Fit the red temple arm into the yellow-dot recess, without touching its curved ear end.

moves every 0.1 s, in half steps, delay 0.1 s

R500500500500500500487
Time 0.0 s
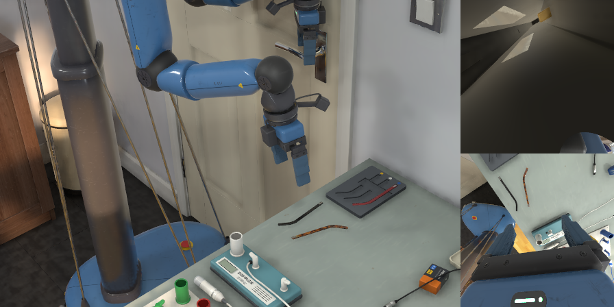C536 R520738564514599495539490409094e449699612 L536727674500600500507500400094e468692708

R506502506502498499500 L500498500499500498500
R517506513503498497474 L500494500501500496500
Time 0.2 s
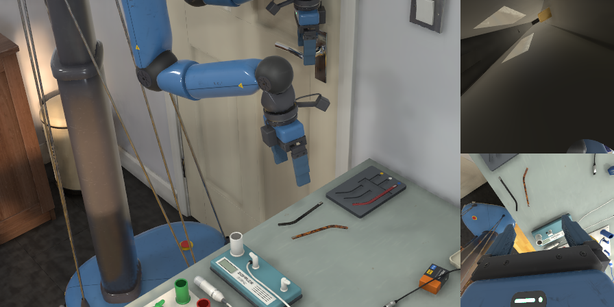C536 R520738564514599495539490409094e449699612 L536727674500600500507500400094e468692708

R533512523506496494500 L500488500502500493500
R549518534510492491461 L502482499501500489500
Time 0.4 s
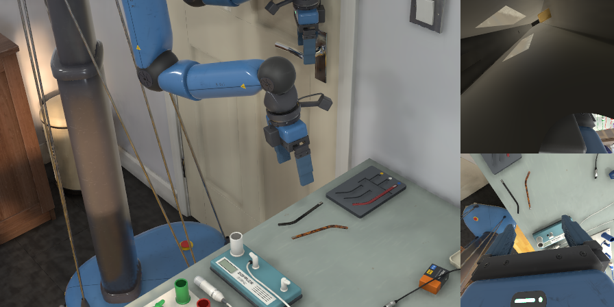C536 R523739566515599497540491409091e449699612 L536726674502600500507500400094e467693708

R561524545513490487500 L504478494500500487500
R572528552516488486473 L505478490501500485500
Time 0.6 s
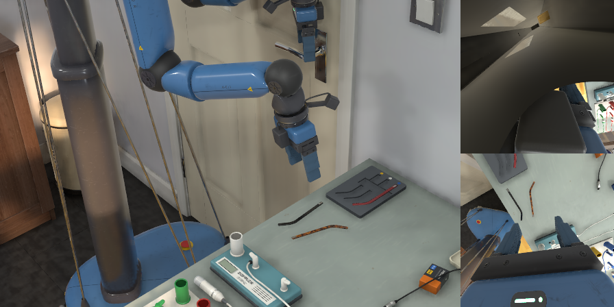C536 R529742570519598501543492410061e451699611 L536724673507600500507500400094e466693708

R578530557516488484500 L503478484501500485500
R578530558516488484487 L503478478501500485500
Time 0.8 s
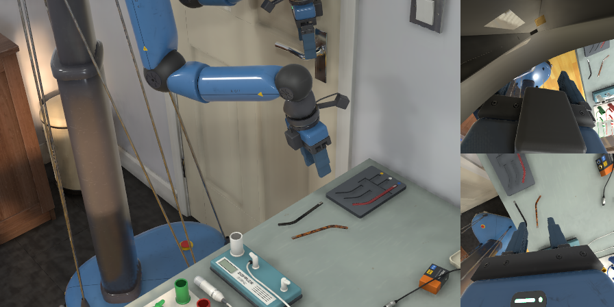C536 R537745576524597508547496412042e453698610 L537722672513599501507500400094e465693708

R578530558515488482500 L501482472502500487500
R580530558517488482486 L500488468501500491500
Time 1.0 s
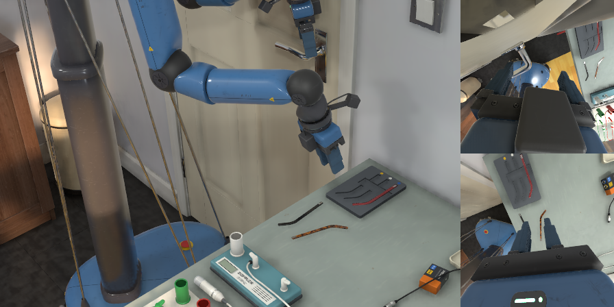C536 R546748582529595515551498414029e456698609 L537719669518598501507500400094e464694707

R578530557517488482500 L499494466
R580530556515490482496 L499498466
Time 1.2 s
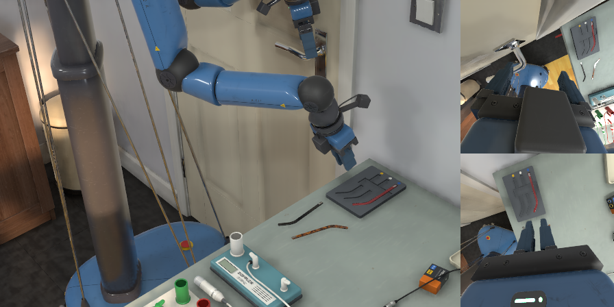C536 R555752588534591522554500416015e460697608 L537718666521598502507500400094e464693706

R578534557515490480500 L501500464
R575536555515488480500 L501498464
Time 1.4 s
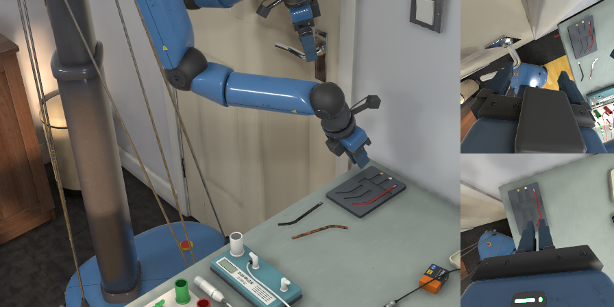C536 R564756594539588528558500418012e465696607 L537718662521598502507500400094e465693704

R569538549513490483500 L498500467
R561538543511492484500 L498500469
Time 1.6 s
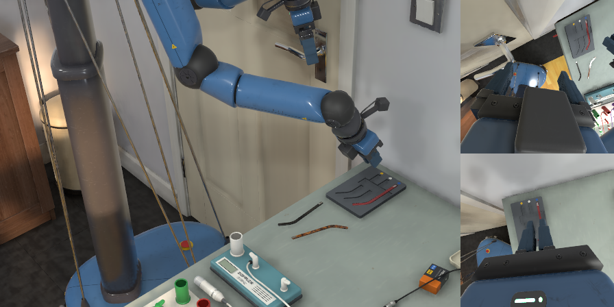C536 R572760600543583535561501421012e471695606 L537718658521598502507500400094e466692702

R545536534508494487500 L499498473
R530528522 L499498477
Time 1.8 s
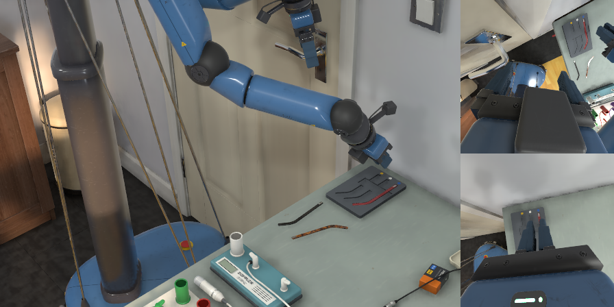C536 R578764604547579539564500423012e477693605 L537718655521598502507500400094e466691700

R516518511 L498500482
R506510504 L498498488
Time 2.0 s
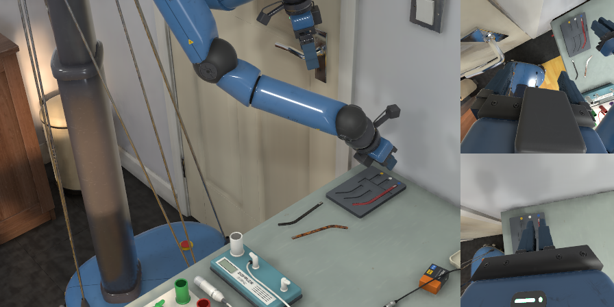C536 R581767606548578540564500423012e481691604 L537718652521598502507500400094e467691699

L498498494
L499500498
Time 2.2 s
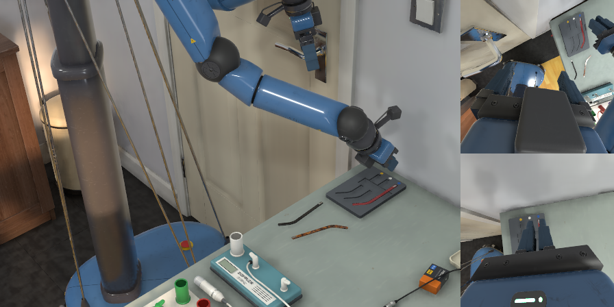C536 R581768607548578540564500423012e483690604 L537718651521598502507500400094e467690698

R500500500
hold
hold
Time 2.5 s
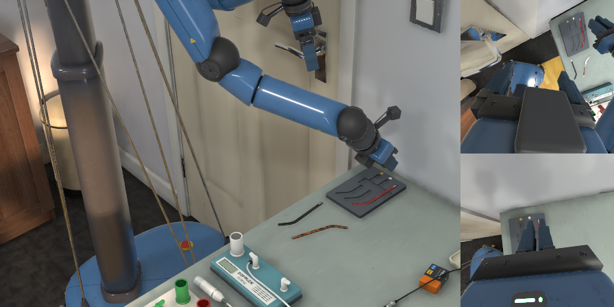C536 R581768607548578540564500423012e483690604 L537718651521598502507500400094e467690698

R500506500 L500506500
R500518500e502518499 L498518501e498518501
R500534500e500536500 L498534501e498536501
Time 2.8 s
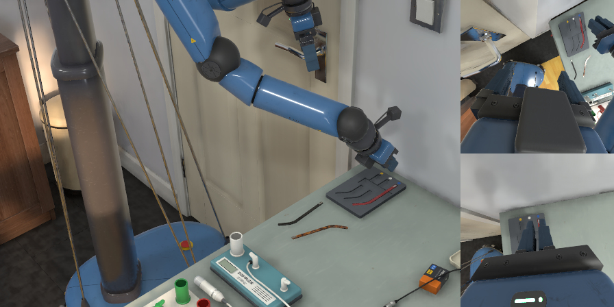C536 R581769607548578540564500423012e483690604 L537719651521598502507500400094e467690698

R498544501e500544500 L500544500e498544501
R500544500e502540499 L502544499e498542501
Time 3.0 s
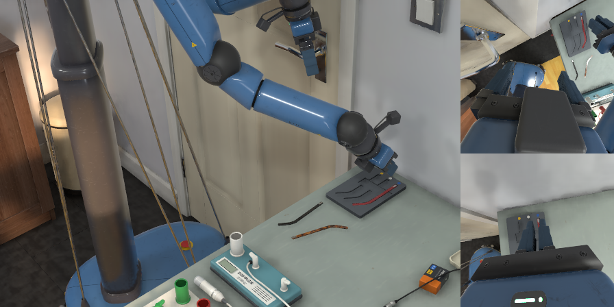C536 R581773607548578540564500423012e483693604 L537723651521598502507500400094e467694698

R500538500e500540500 L500538500e500540500
R500522500e496536501 L500524500e502532499
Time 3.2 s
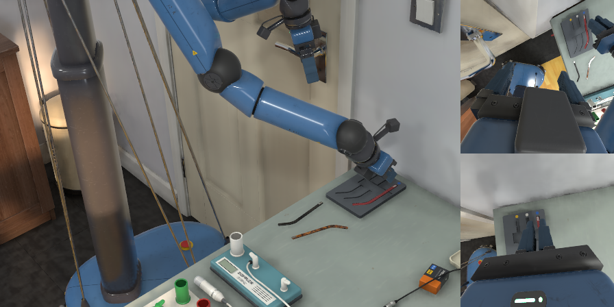C536 R581778607548578540564500423012e483698604 L537728651521598502507500400094e467699698

hold
L498498501
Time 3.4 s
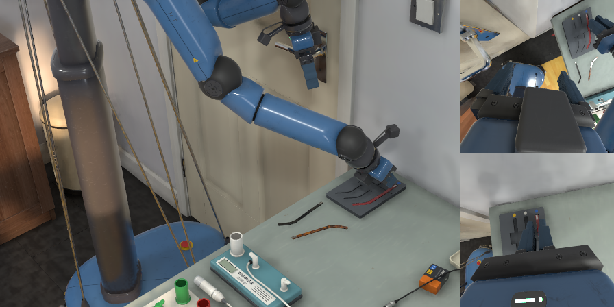C536 R581781607548578540564500423012e483702604 L537731651521598502507500400094e467702698

hold
hold
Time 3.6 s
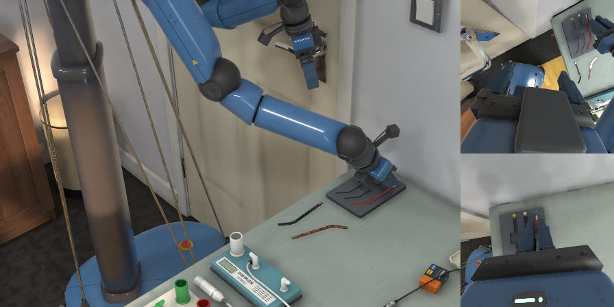C536 R581780607548578540564500423012e483702604 L537731651521598501507500400094e467703698

hold
R499508498
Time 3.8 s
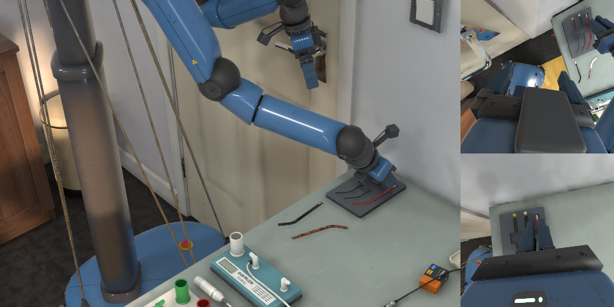C536 R581780607548578540564500423012e483702604 L537731651521598502507500400094e467703698

R497514499
R496518499
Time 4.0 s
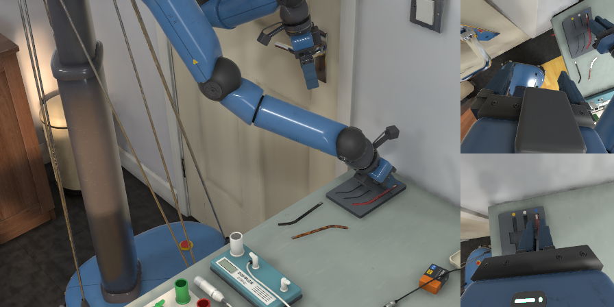C536 R581782606548578540564500423012e483702604 L537731651521598502507500400094e467703698

R496518499
R497516499
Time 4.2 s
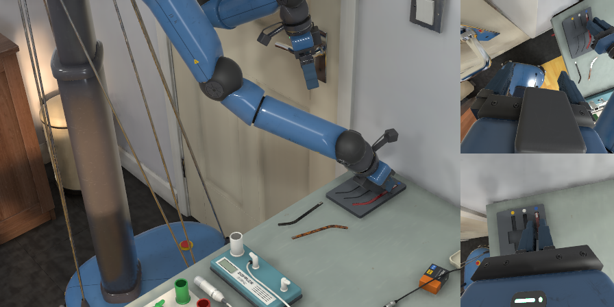C536 R580784606548578540564500423012e484702604 L537731651521598502507500400094e467703698

R500512500
hold
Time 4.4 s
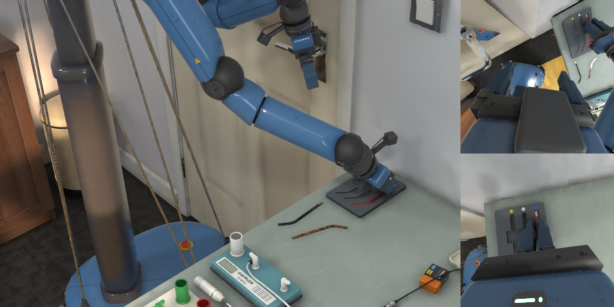C536 R580786606548578540564500423012e485701603 L537731651521598502507500400094e467703698

R499502503
R499502503
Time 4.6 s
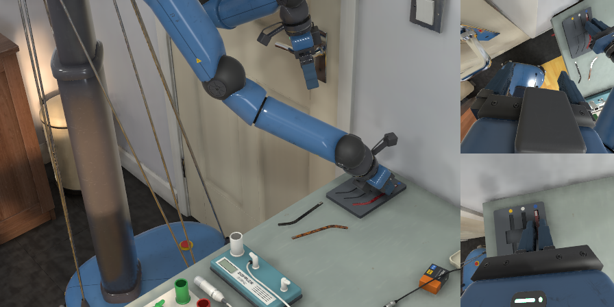C536 R580786606548578540564500423012e485701603 L537731651521598502507500400094e467703698

R498504501
R500502500
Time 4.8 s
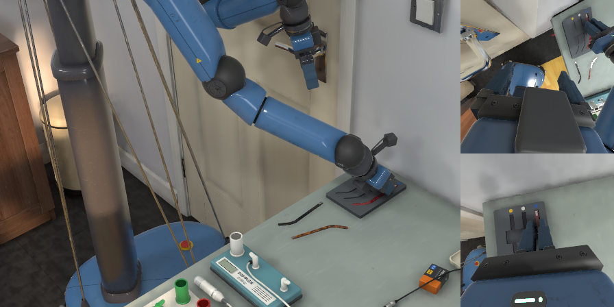C536 R580786607548578540564500423012e485701603 L537731651521598502507500400094e467703698

hold
hold
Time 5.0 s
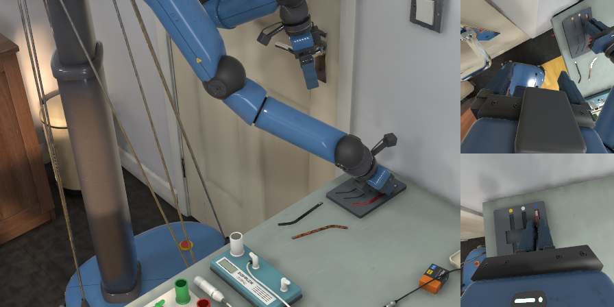C536 R580786607548578540564500423012e486701603 L537731651521598502507500400094e467703698

R500500500500500500488
hold
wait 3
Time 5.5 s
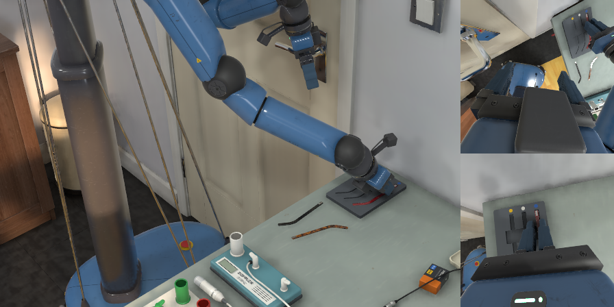C536 R580786607548578540564500423008e486701603 L537731651521598502507500400094e467703698

hold
R500494500
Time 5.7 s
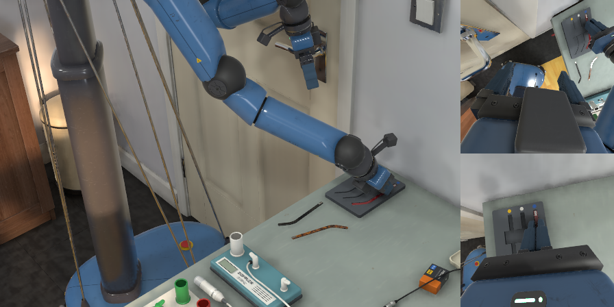C536 R580786607548578540564500423006e486701603 L537731651521598502507500400094e467703698

R500484500
R497474503
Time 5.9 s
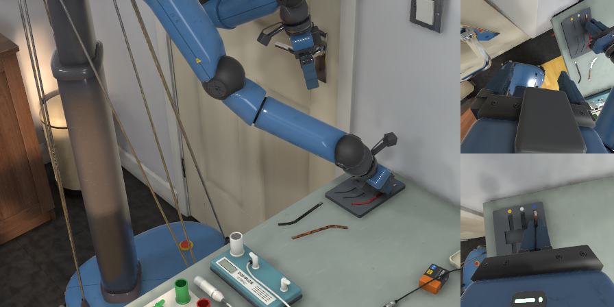C536 R580786607548578540564500423006e485701603 L537731651521598502507500400094e467703698

R489468512
R480472523
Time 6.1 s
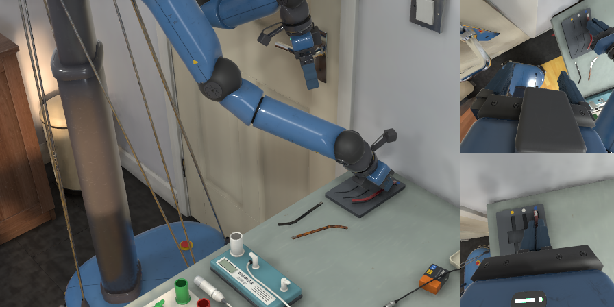C536 R580782607548578540564500423006e483702604 L537731651521598502507500400094e467703698

R471486535
R468498538
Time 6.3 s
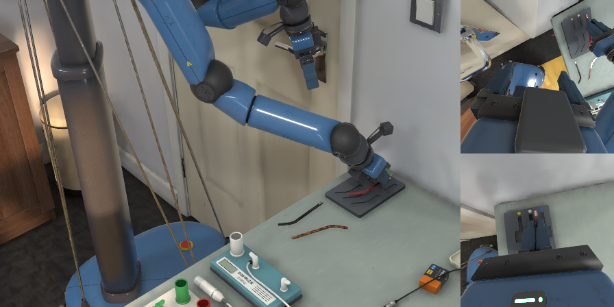C536 R577780610548578540564500423006e478704606 L537731651521598502507500400094e467703698

R470506535
R479510526
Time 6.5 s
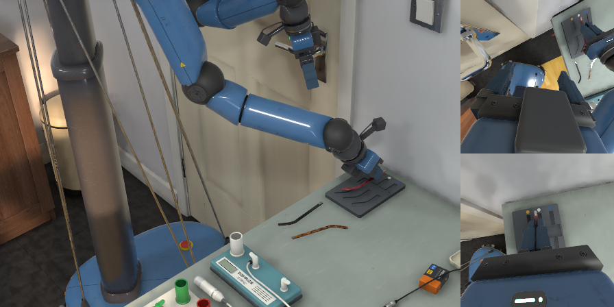C536 R574780614548578540564500423006e474706608 L537731651521598502507500400094e467703698

R488516515
R496516506
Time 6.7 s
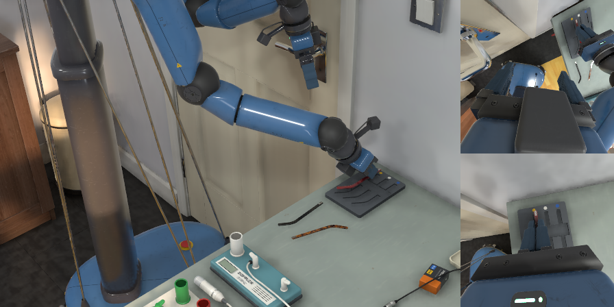C536 R572781617548578540564500423006e471707609 L537731651521598502507500400094e467703698

R498512501
R500506500
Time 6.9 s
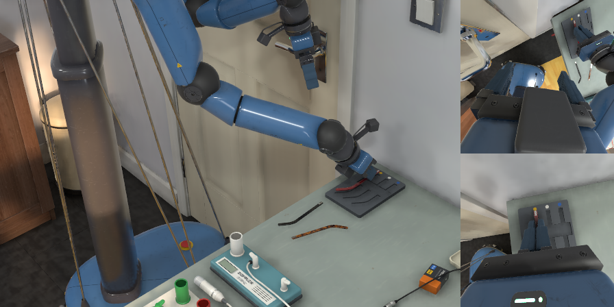C536 R572783617548578540564500423006e471707610 L537731651521598502507500400094e467703698

hold
hold
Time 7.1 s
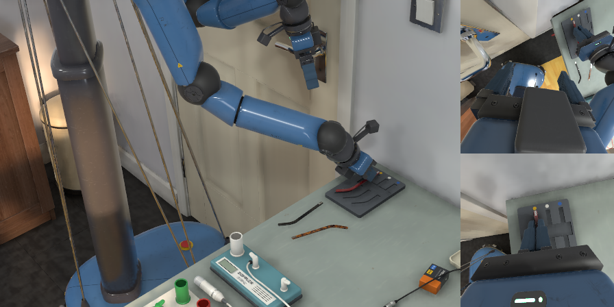C536 R572784617548578540564500423006e471707609 L537731651521598502507500400094e467703698

hold
R498502501
R498506501
R498508501
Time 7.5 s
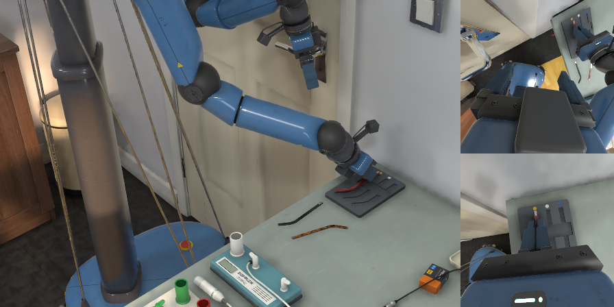C536 R571784617548578540564500423006e471707610 L537731651521598502507500400094e467703698

R498508501
R498508501
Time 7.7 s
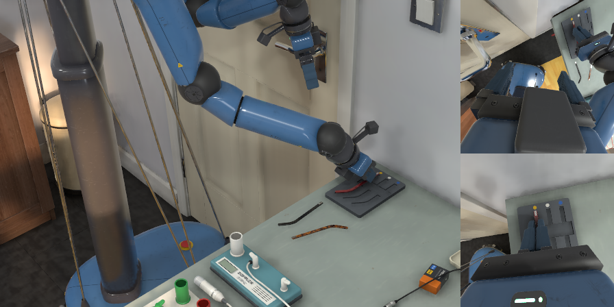C536 R571785617548578540564500423006e471707609 L537731651521598502507500400094e467703698

R500506500
hold
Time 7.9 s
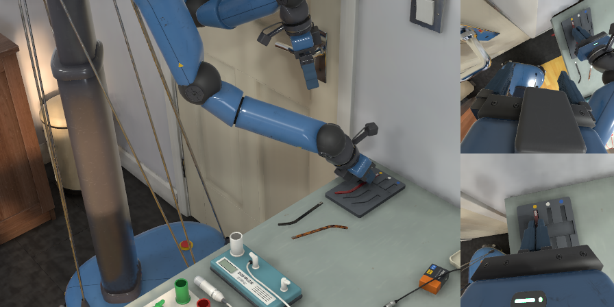C536 R571786617548578540564500423006e472707609 L537731651521598502507500400094e467703698

hold
hold
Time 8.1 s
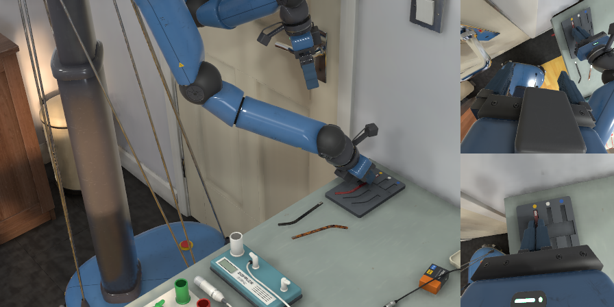C536 R571786617548578540564500423006e472707609 L537731651521598502507500400094e467703698

R500500500500500500510
R500500500500500500506
hold
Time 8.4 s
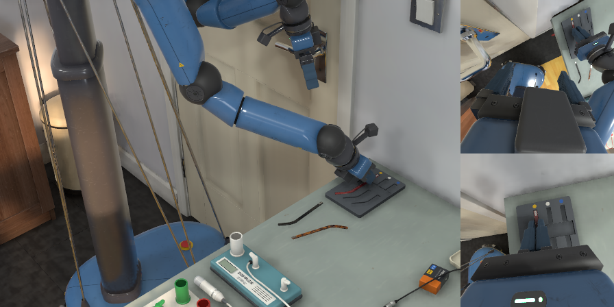C536 R571786617548578540564500423006e472707609 L537731651521598502507500400094e467703698

hold
R498492501
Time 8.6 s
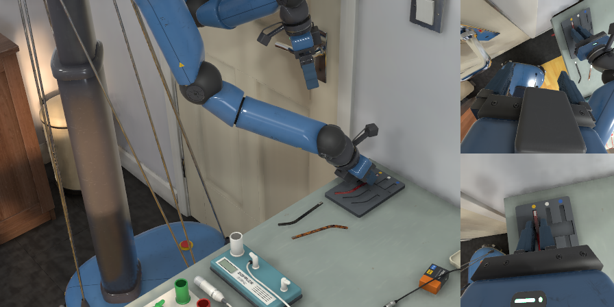C536 R571786617548578540564500423012e472707609 L537731651521598502507500400094e467703698

R498482501
R495468497
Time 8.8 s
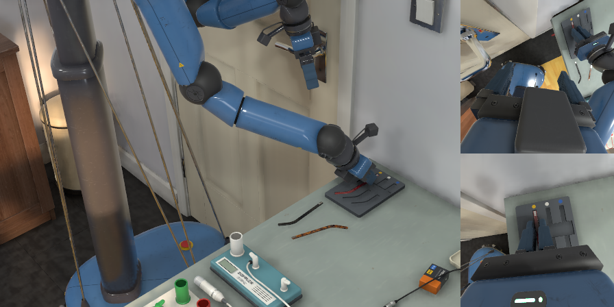C536 R571786617548578540564500423012e472707609 L537731651521598502507500400094e467703698

R491452492
R479444482500498500528
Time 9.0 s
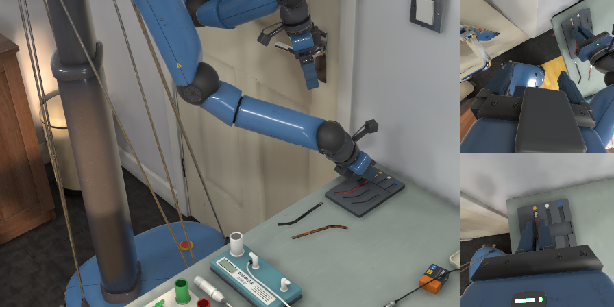C536 R571782617548578540564500423012e470708610 L537731651521598502507500400094e467703698

R465442470
R456446464500500500540
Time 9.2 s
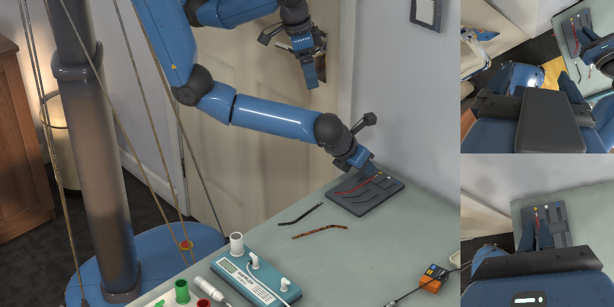C536 R569776615548578540564500423012e466709610 L537731651521598502507500400094e467703698

R460454467500500500540
R468464475500500500540
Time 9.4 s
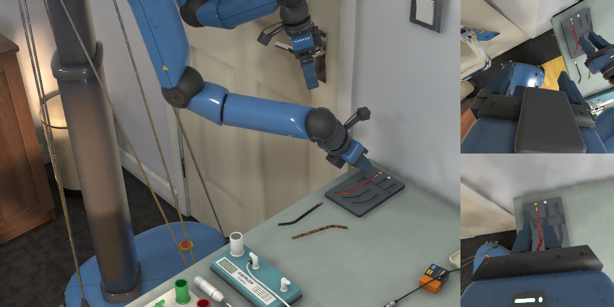C536 R564770611548578540564499423033e460710610 L537731651521598502507500400094e467703698

R479474482501500502540
R488484489501500502532
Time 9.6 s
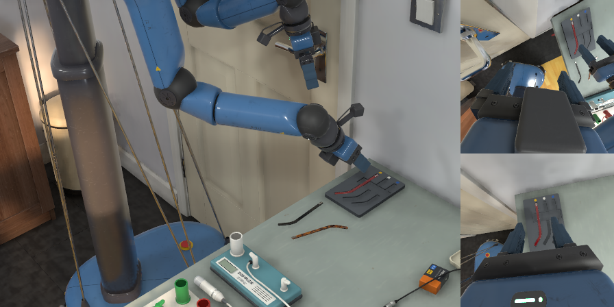C536 R560766609548578540564499423061e457710611 L537731651521598502507500400094e467703698

R494494496
hold
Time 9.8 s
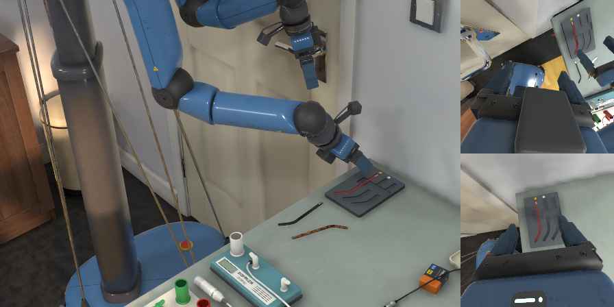C536 R559764607548578540564500423090e456711611 L537731651521598502507500400094e467703698

hold
hold
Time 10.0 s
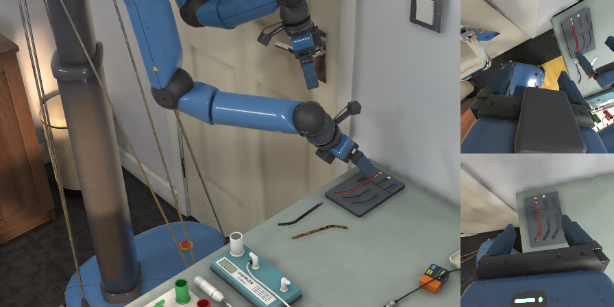C536 R559764607548578540564500423093e456711611 L537731651521598502507500400094e467703698

hold
hold
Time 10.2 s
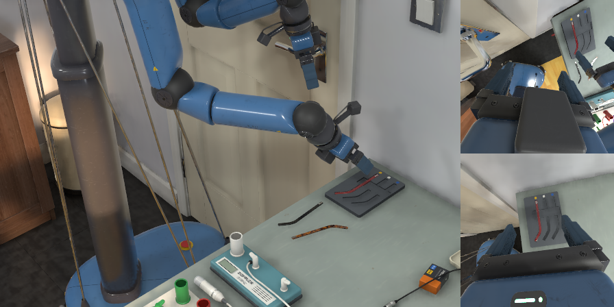C536 R559764607548578540564500423093e456711611 L537731651521598502507500400094e467703698

hold
hold
